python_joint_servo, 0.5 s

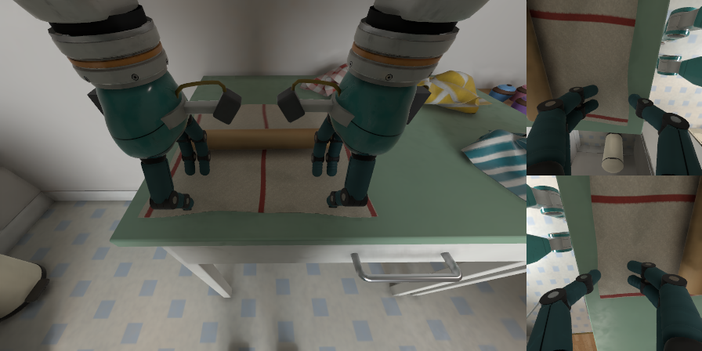R joints 78 48 -83 119 73 -78 90, 346 -97 844, 3 0 -100, 100 0 3, 37, tips 0 -28 146, 12 26 147, -12 27 147. L joints 73 48 -78 121 70 -83 88, 344 103 845, 4 0 -100, -100 1 -4, 42, tips 0 29 146, 12 -30 147, -12 -30 147. Torso joints 487. Base. Head 0 49. Camera 186 0 1041, 66 0 -75, 0 -100 0
right.servo_j([1.363, 0.829, -1.454, 2.082, 1.277, -1.364, 1.567])
right.gripper.move(0.037)
right.move_thumb(0.000, -0.028, 0.146)
right.move_index(0.012, 0.026, 0.147)
right.move_middle(-0.012, 0.027, 0.147)
left.servo_j([1.273, 0.837, -1.359, 2.110, 1.227, -1.443, 1.543])
left.gripper.move(0.042)
left.move_thumb(0.000, 0.029, 0.146)
left.move_index(0.012, -0.030, 0.147)
left.move_middle(-0.012, -0.030, 0.147)
torso.move(0.487)
base.move(0.000, 0.000, 0.000)
head.move(-0.002, 0.851)

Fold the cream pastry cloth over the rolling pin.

right.servo_j([1.350, 0.820, -1.463, 2.079, 1.257, -1.358, 1.575])
right.gripper.move(0.036)
right.move_thumb(0.000, -0.027, 0.146)
left.servo_j([1.258, 0.830, -1.370, 2.101, 1.205, -1.433, 1.542])
left.gripper.move(0.037)
left.move_thumb(0.000, 0.027, 0.145)
left.move_index(0.012, -0.025, 0.146)
left.move_middle(-0.012, -0.025, 0.146)
head.move(-0.005, 0.850)
